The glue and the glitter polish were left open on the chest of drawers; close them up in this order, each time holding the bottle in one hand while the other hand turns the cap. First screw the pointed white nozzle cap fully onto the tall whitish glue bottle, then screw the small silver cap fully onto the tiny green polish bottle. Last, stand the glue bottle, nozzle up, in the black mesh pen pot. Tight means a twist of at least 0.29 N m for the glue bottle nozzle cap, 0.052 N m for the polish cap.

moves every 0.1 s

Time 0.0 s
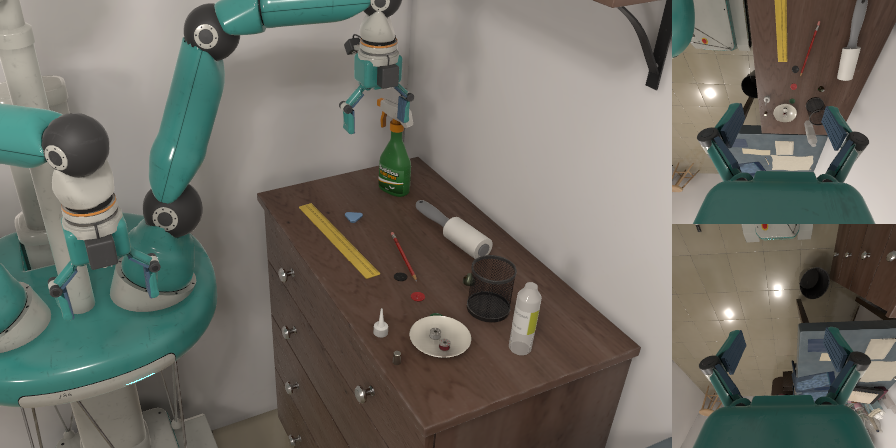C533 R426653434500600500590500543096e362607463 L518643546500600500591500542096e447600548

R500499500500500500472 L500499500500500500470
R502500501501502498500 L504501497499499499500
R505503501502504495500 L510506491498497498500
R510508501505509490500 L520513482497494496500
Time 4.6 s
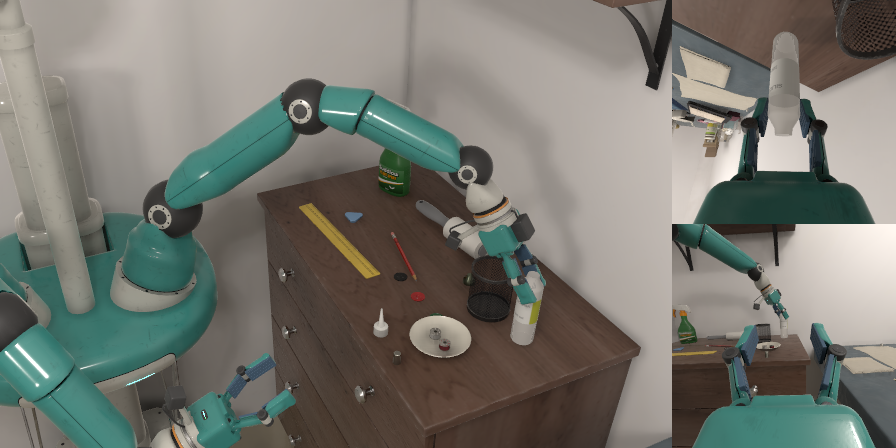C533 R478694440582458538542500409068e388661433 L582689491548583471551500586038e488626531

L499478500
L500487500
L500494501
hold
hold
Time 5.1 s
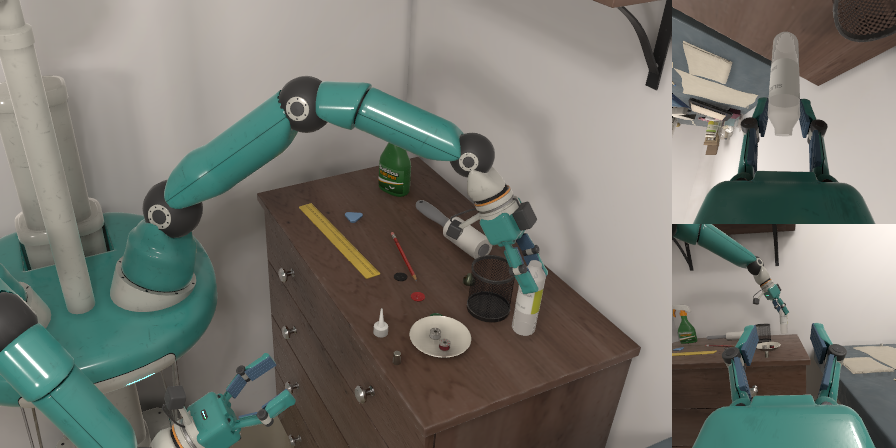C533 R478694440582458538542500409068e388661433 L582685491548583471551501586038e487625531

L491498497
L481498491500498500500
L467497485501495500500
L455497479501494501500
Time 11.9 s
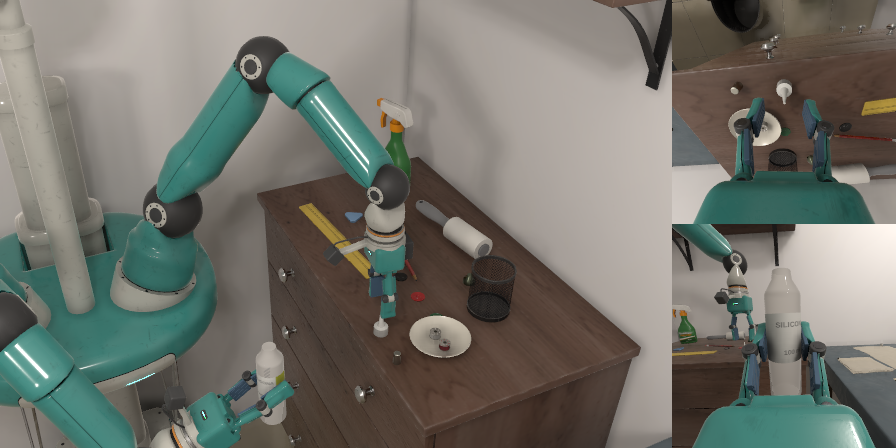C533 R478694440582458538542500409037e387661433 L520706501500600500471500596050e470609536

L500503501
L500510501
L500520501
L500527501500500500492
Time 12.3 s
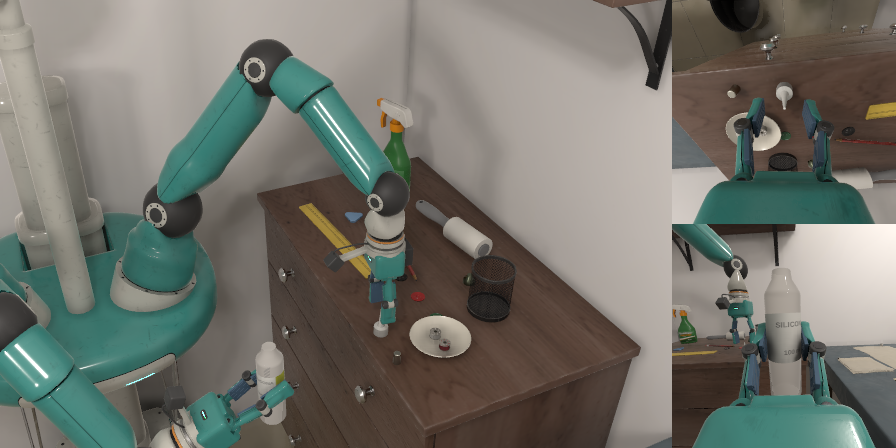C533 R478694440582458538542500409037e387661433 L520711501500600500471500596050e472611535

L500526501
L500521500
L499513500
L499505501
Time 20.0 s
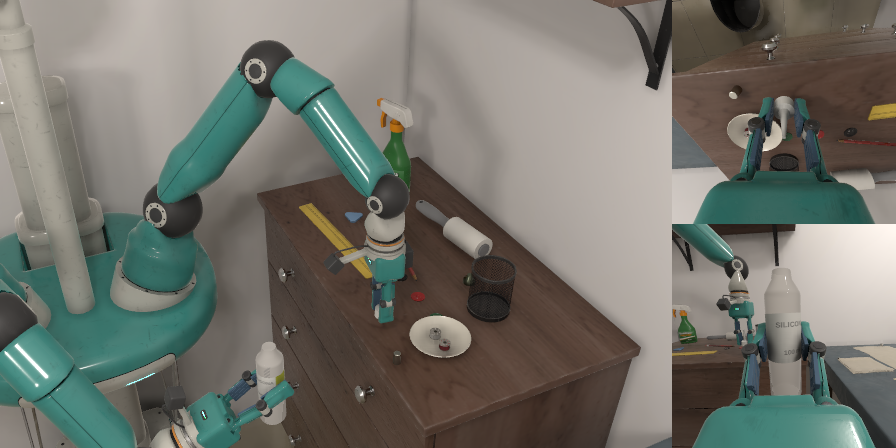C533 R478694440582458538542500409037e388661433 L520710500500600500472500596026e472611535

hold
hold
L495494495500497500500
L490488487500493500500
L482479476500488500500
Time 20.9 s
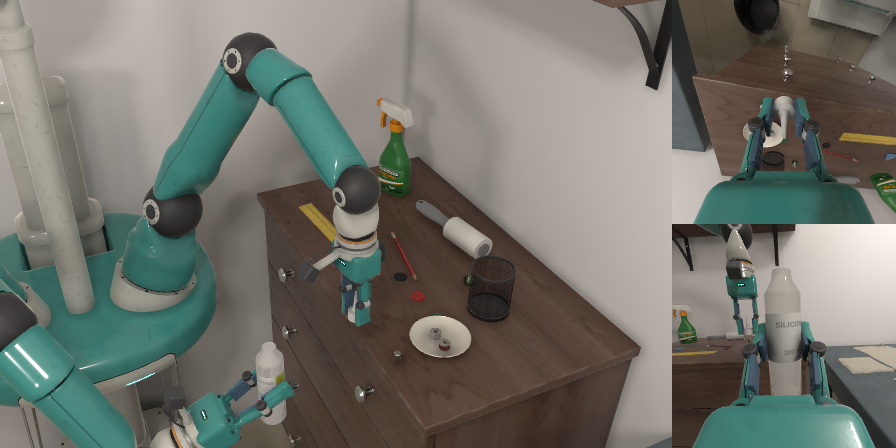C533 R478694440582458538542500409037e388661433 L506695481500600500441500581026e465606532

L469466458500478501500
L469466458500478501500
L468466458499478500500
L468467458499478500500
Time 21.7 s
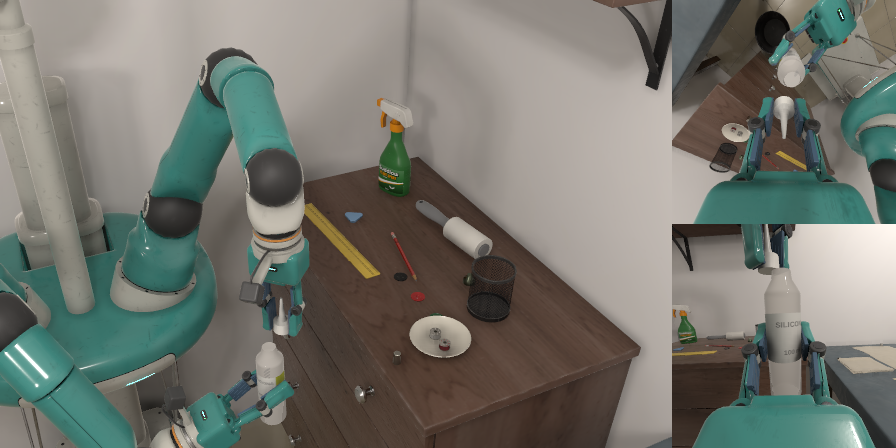C533 R478694440582458538542500409037e387661433 L479669444500600500405500530026e458607513

L488500485500492500500
L495503494
L499503499
L500501501499500500500
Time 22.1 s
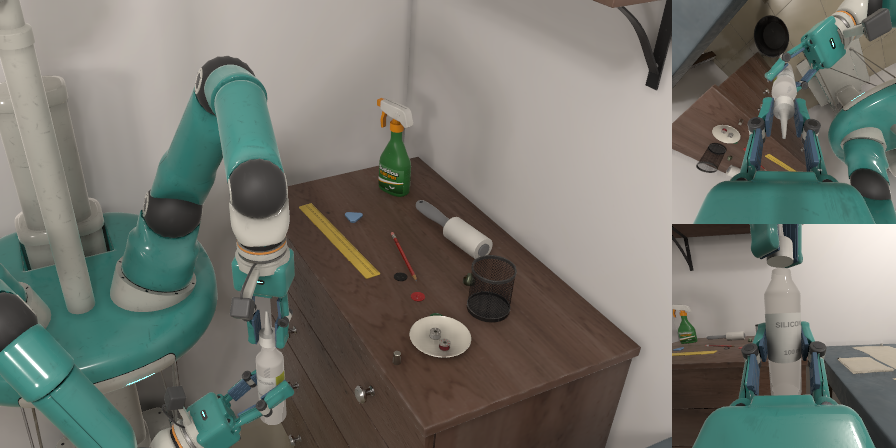C533 R478694440582458538542500409037e387661433 L476670439500600500403500523026e458608509

hold
hold
hold
L499501500
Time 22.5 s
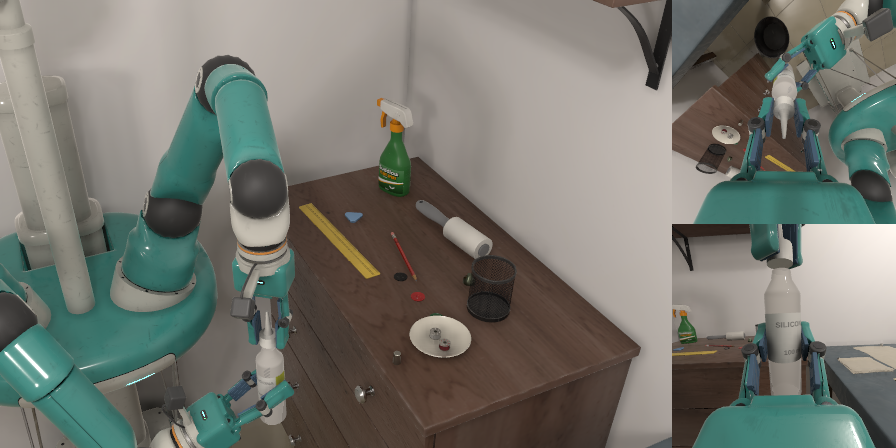C533 R478694440582458538542500409037e387661433 L476671439500600500403500523026e458608509

L499502500
L499504500
L499506500
L500505500
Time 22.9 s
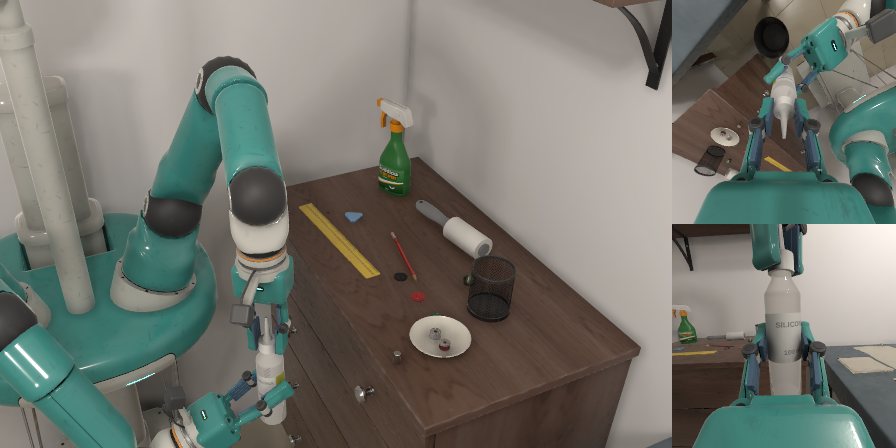C533 R478694440582458538542500409037e387661433 L476673439500600500403500523026e458608509

L500504501500502500500
L499502501500514500500
L499500501500527500500
L500500501500541500500
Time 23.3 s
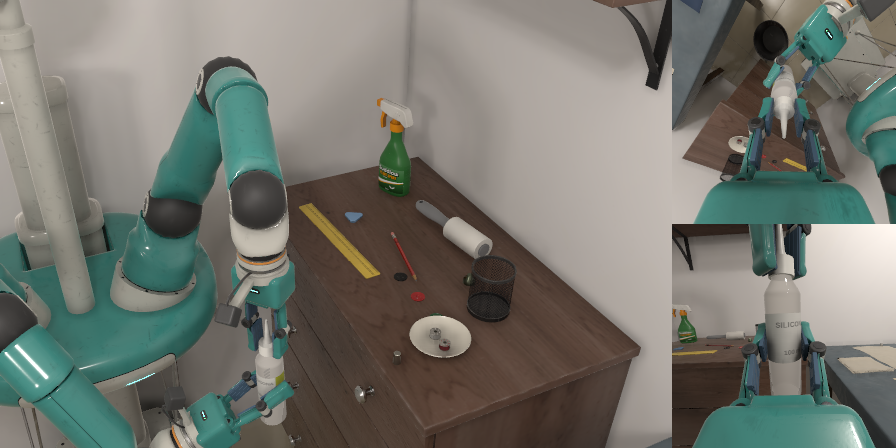C533 R478694440582458538542500409037e387662433 L476674439500600500413500549026e458608509

L500500501500551500500
L500500501500555500500
L499500501500556500500
L499500501500556500500
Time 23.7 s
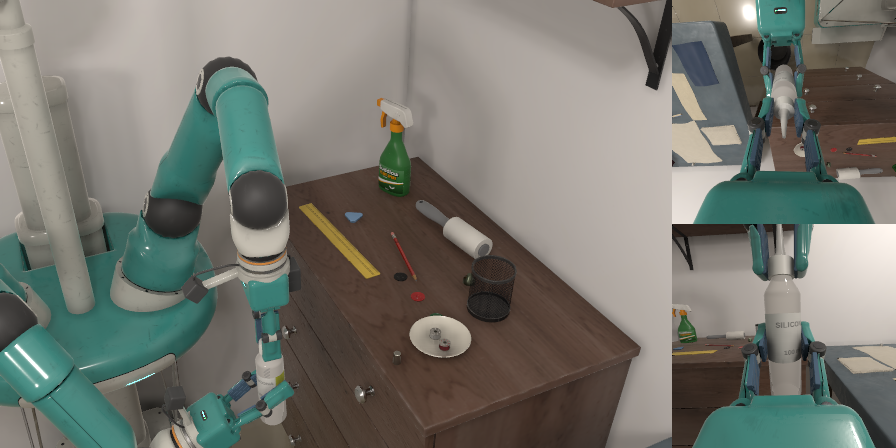C533 R478694440582458538542500409037e387662433 L476674439500600500477500597026e458608509

L499500501500556500500
L500500502500556500500
L500500502500556500500
L500500502500556500500
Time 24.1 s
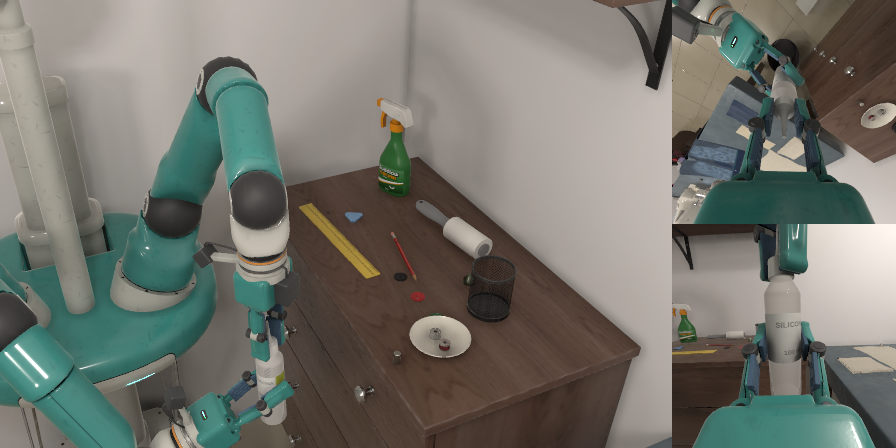C533 R478694440582458538542499409037e387661433 L476674439500600500557500582026e458608509

L500500501500556500500
L500500501500556500500
L500500501500556500500
L500500502500556500500
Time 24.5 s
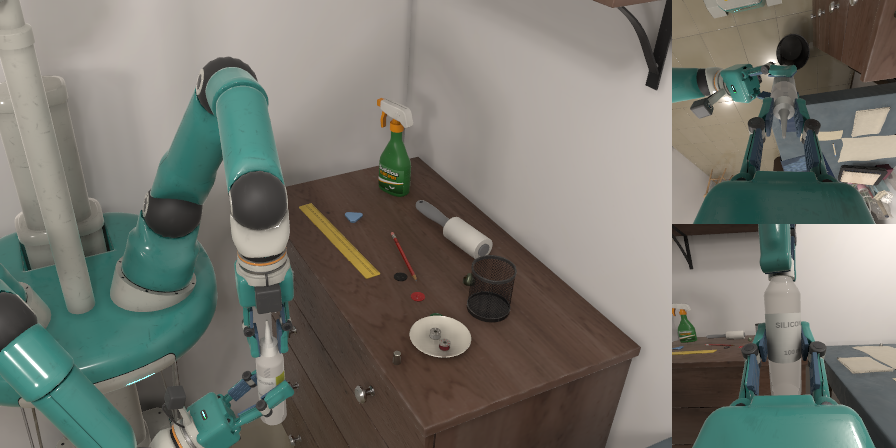C533 R478694440583458538542500409037e387661433 L476674439500600500599500513026e458608509

L500500502500555500500
L500500501500555500500
L500500501500556500500
L500500501500556500500
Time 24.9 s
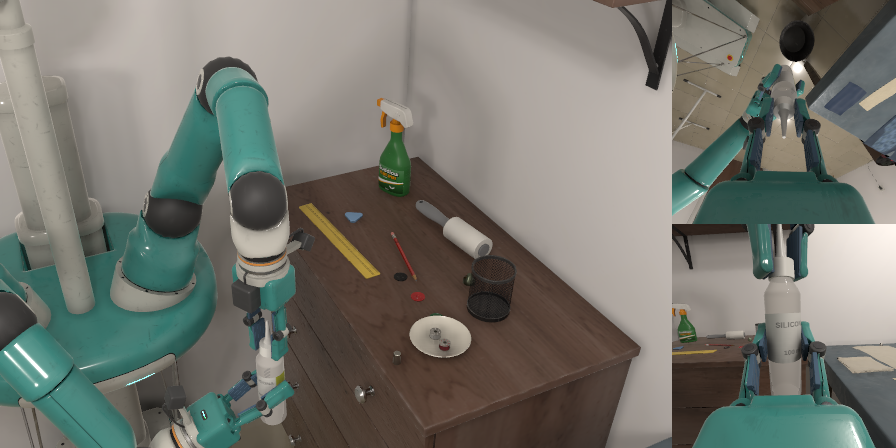C533 R478694440583458538542500409037e387661433 L476674439500600500576500435026e458608509

L500500501500555500500
L500500501500552500500
L500500501500548500500
L500500501500542500500
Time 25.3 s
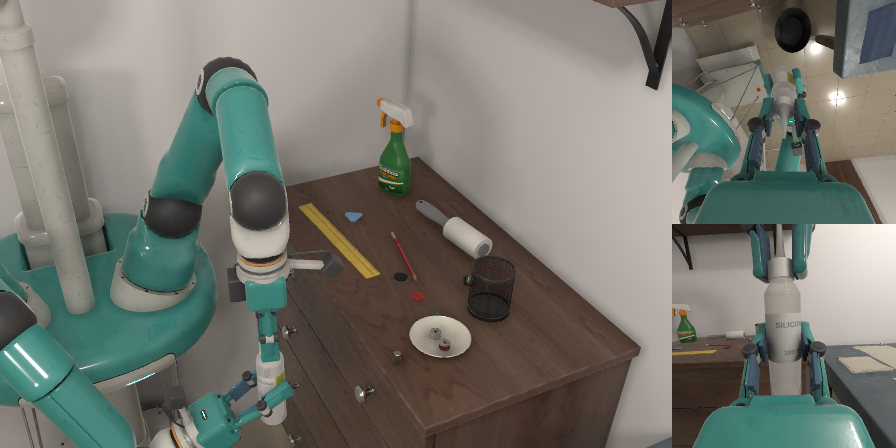C533 R478694440583458538541500409037e387661433 L476675439500600500512500401026e458608509

L500500501500535500500
L500500501500530500500
L500500501500526500500
L500500501500523500500
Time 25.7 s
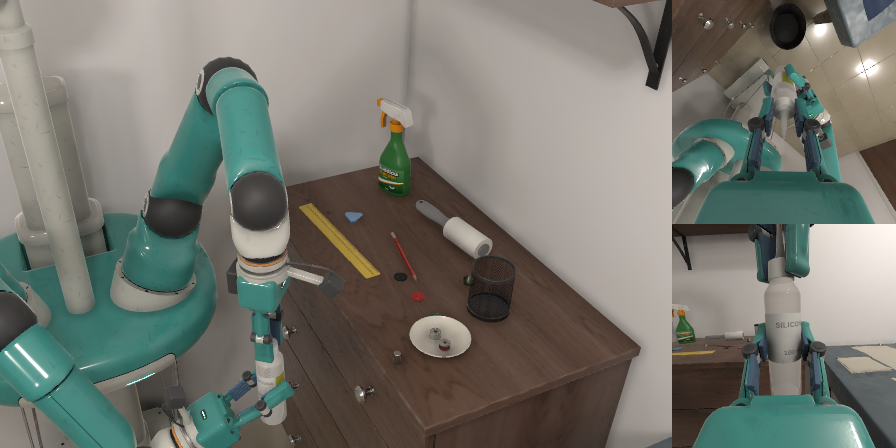C533 R478694440583458537541500409037e387661433 L476675439500600500471500404026e458608509

L500499501500520500500
L500499501500517500500
L500499501500514500500
L500499501500509500500
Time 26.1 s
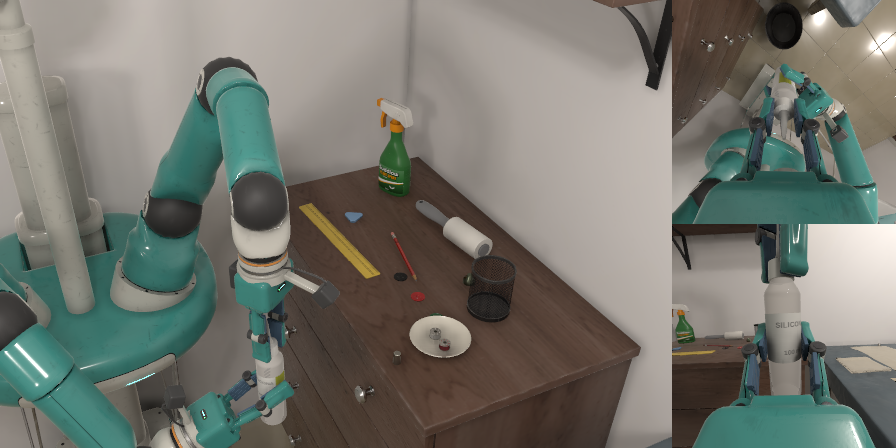C533 R478694440583458537540500408037e387661433 L476675439500600500450500413024e458608509

hold
hold
L499499501500507500500
L499499501500512500500
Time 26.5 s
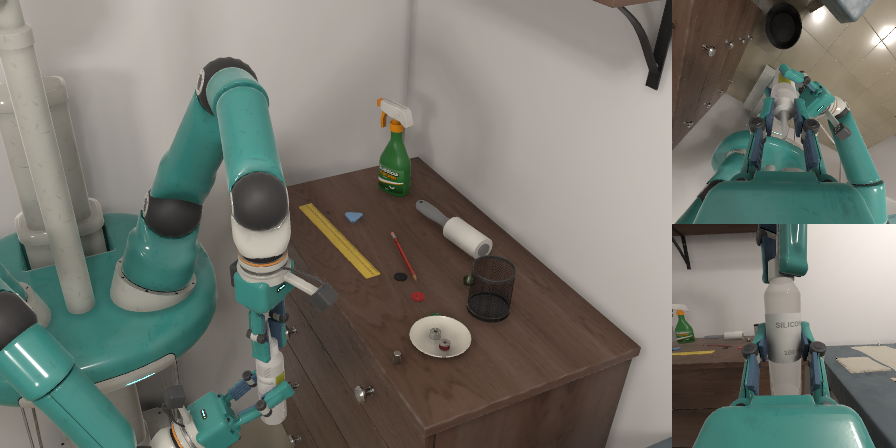C533 R478694440583458537540500408037e387661433 L476675439500600500445500417024e458608509

L499499501500513500500
L499499501500512500500
L500499501500508500500
hold
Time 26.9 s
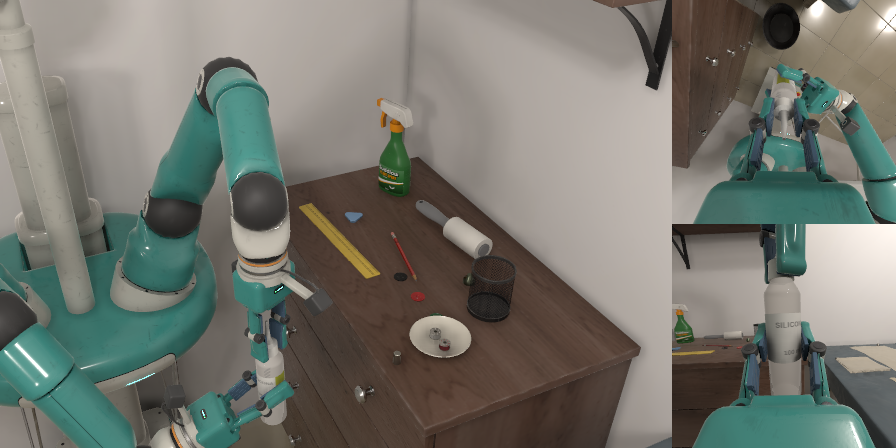C533 R478694440583458536540499408037e387661433 L476675439500600500436500423024e458608509

R499498501501498500504
hold
hold
hold
hold
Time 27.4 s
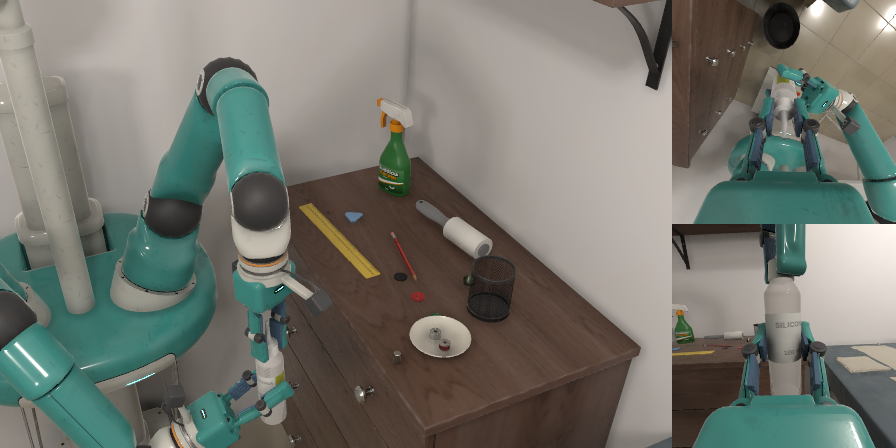C533 R478694440583458536540500408037e387661433 L476675439500600500436500424024e458608508

R500498500500498500525
hold
hold
L499498501
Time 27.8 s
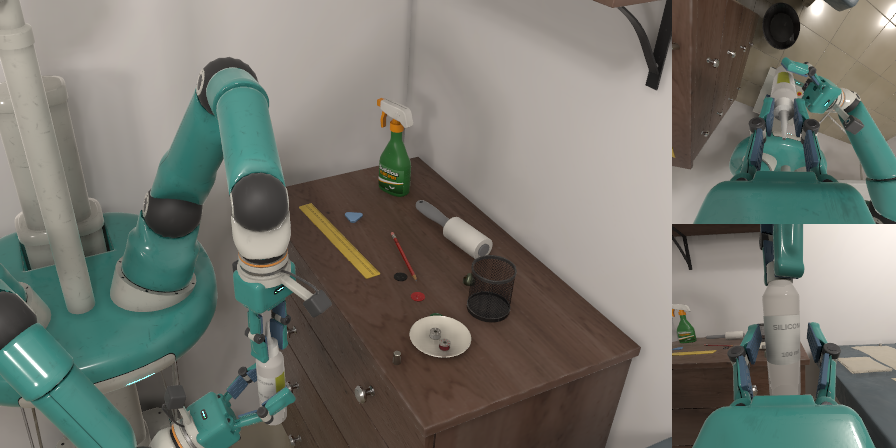C533 R478694440583458538541500409062e387661433 L476675439500600500434500425024e458608509

R499499501
hold
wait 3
L501498501
L507498504
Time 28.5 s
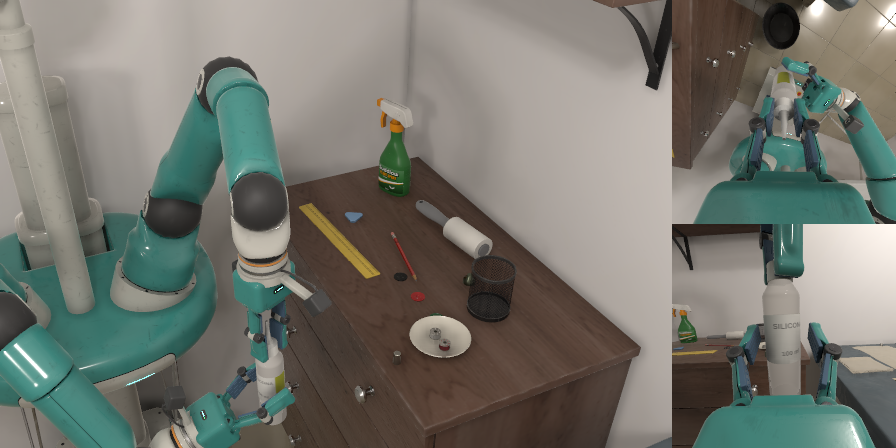C533 R478694440583458538542500409062e387661433 L476675439500600500434500425024e458608509

R500499501 L516499508
L526499516500496500500
L533499527500488500500
L535500538500479500500
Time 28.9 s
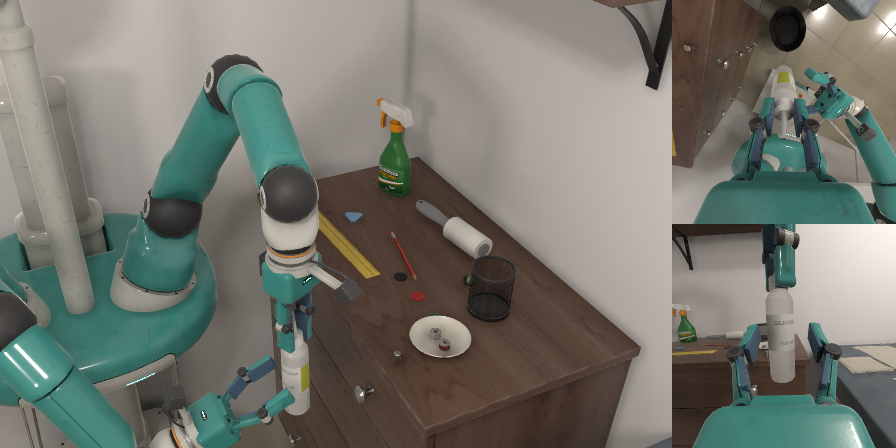C533 R478694440583458538542500409062e387661433 L487675446499600500441499419024e461608513

L533501546500469499500
L531502551500462499500
L531502554501460500500
L531503555501460500500
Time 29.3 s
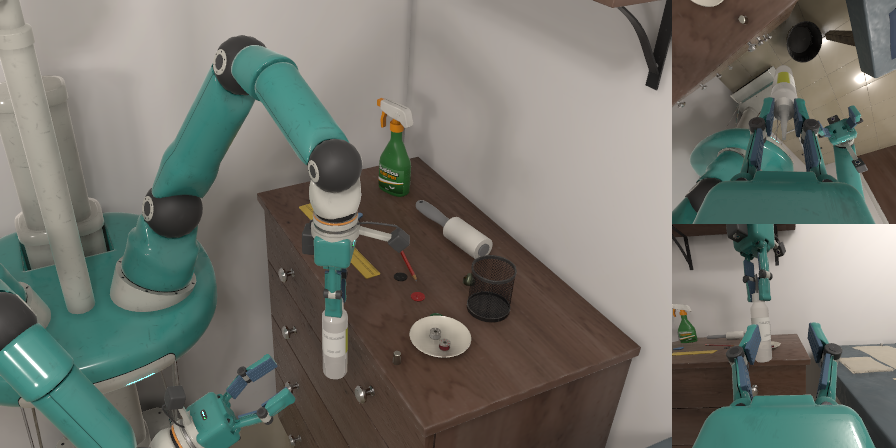C533 R478694440583458538542500409062e387661433 L501677468500600499491499400024e463606528

L531503554501459500500
L530502554501459500500
L531502554501459500500
L531503554500459500500
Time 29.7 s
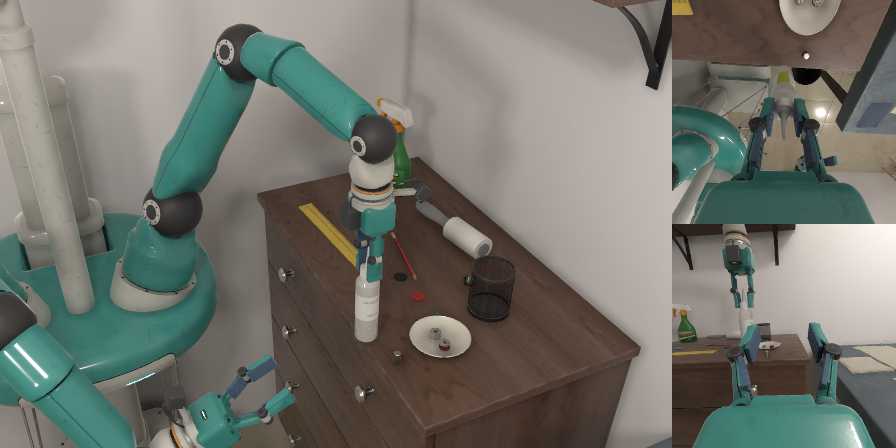C533 R478694440583458538542500409062e387661433 L515679492499600500551500414024e462605538

L531503554500459499500
L529505550501462499500
L525509542501468500500
L517513529501478500500
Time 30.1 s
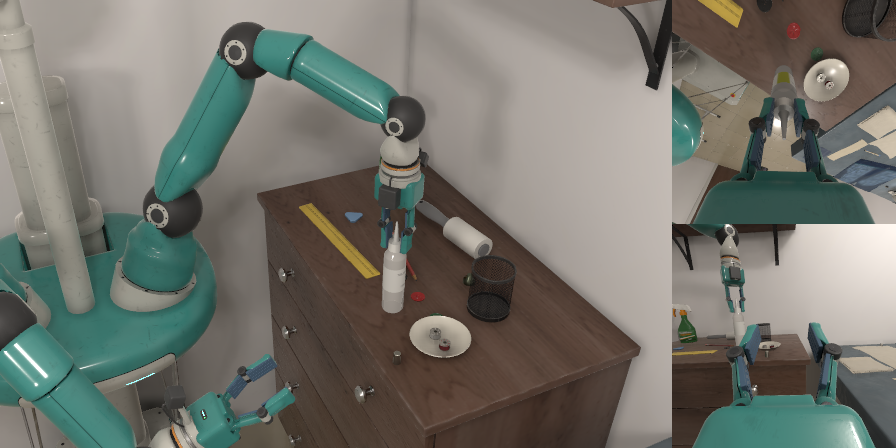C533 R478694440583458538542500409062e387661433 L527682513500600499589500455024e463606542

L509515516501488500500
L503512506500495500500
L501506501
L500502500500500500526
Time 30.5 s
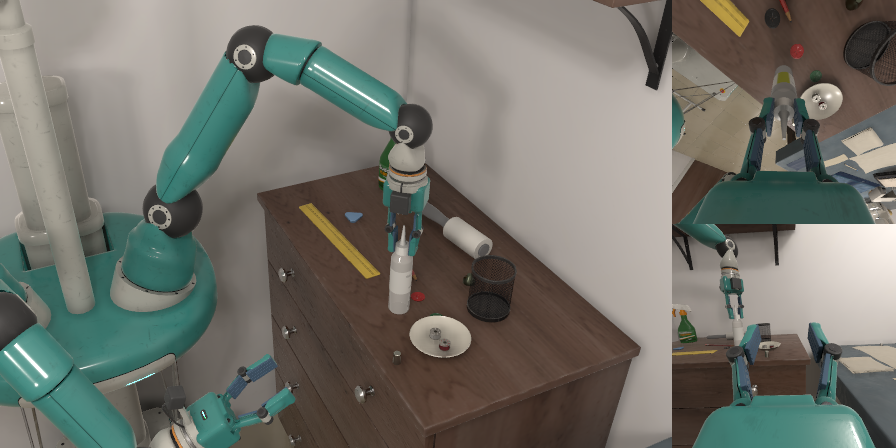C533 R478694440583458538542500409062e387661433 L530687518500600500594500466024e465607542

L500500500
hold
hold
hold
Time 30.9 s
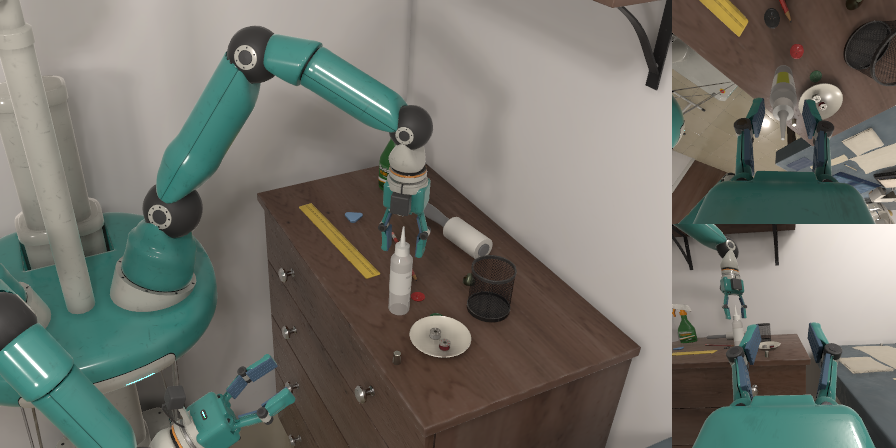C533 R478694440583458538542500409062e387661433 L530688518500600500594500466050e466607542

hold
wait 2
R500498501500500500488 L500492503500499499500
L500485507499497498497
L503484517495489496500
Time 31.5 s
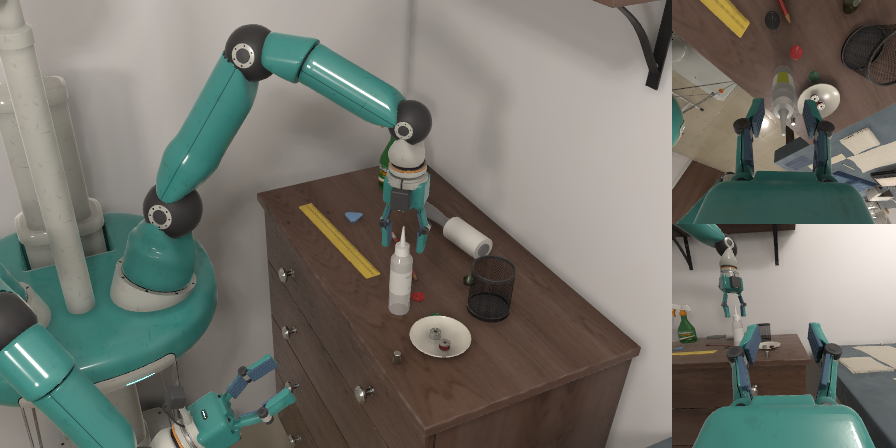C533 R478694440583458538542500409061e387661433 L530685519501600499595499467050e464606543

R499499500 L508490528490481494500
L521507530486474493500
L534524526482469493500
L544536519479466494500
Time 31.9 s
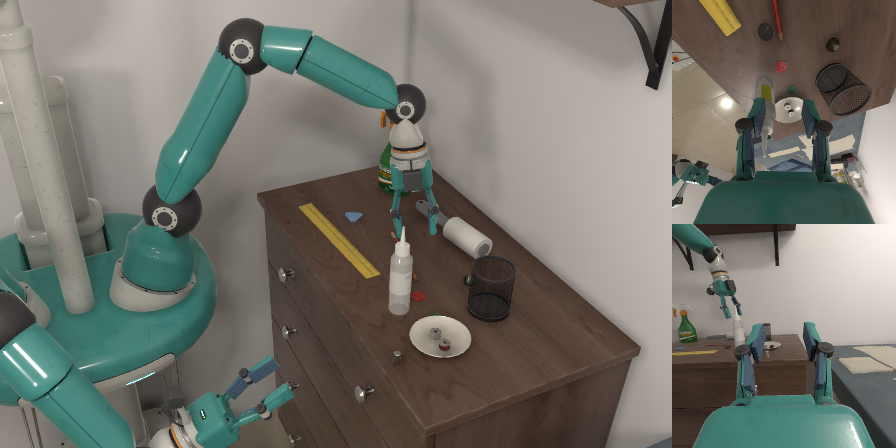C533 R477694440583458538542500409050e387661433 L539688530514597481599486506047e463606547

L549541515478466496500
L549541514478469497500
L545538512478472498500
L535528509482479499500
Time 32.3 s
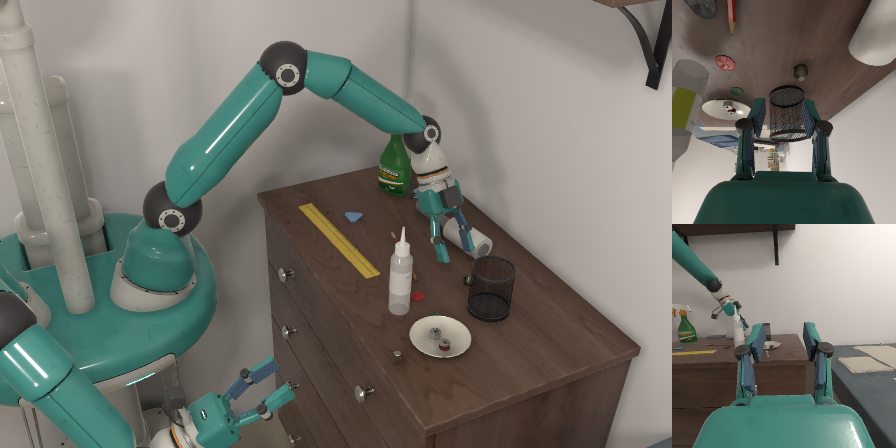C533 R478694440583458538542500409050e387661433 L559706537532587461584494554047e479619552

L523518505488486500500
L510508501494493500500
hold
hold
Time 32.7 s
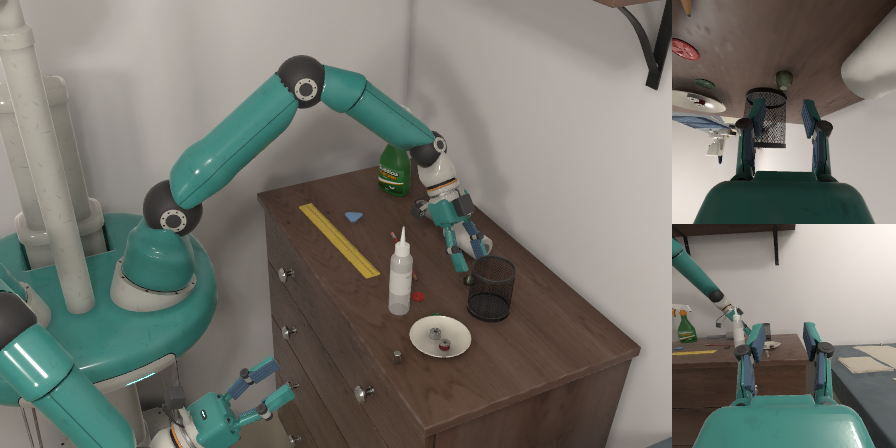C533 R478694440583458538542500409050e387661433 L566711538537582456576501565047e484624554

L500498500
hold
hold
hold
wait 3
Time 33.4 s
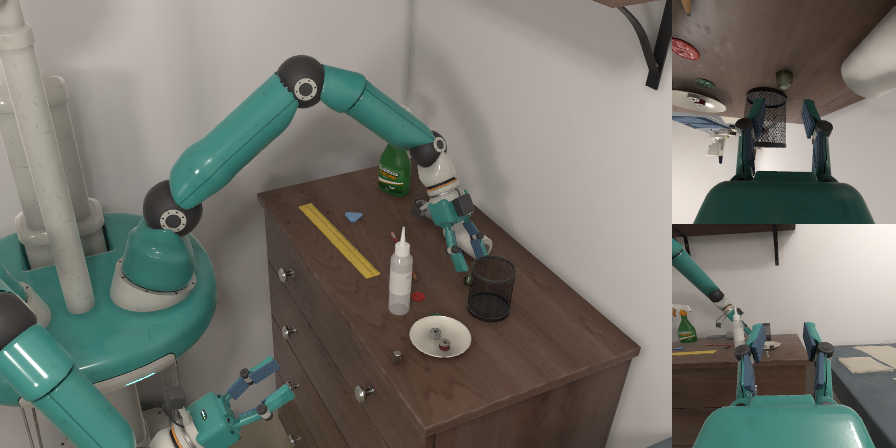C533 R478694440583458538542500409050e387661433 L566711538537582456576500565047e484624554

L500505500
L500512499500500500493
R500499500 L500518500
L500519500
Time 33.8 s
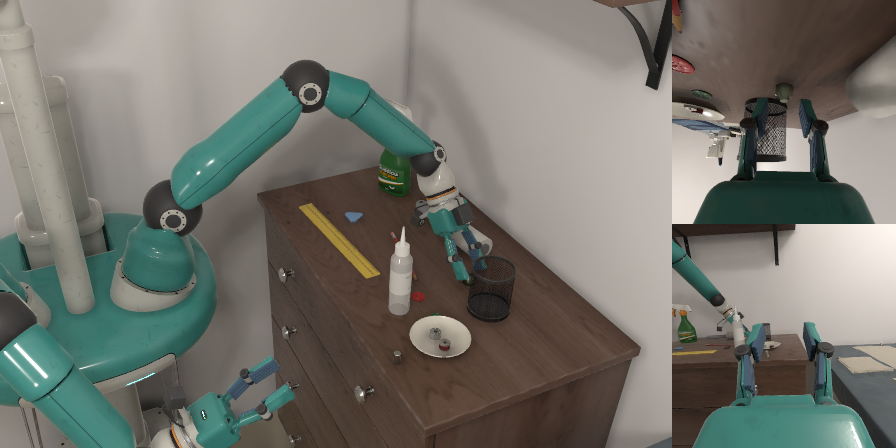C533 R478694440583458538542500409050e387661433 L566717538537582456576500565040e486626554

L499514500
L500506500
L500501501
hold
hold
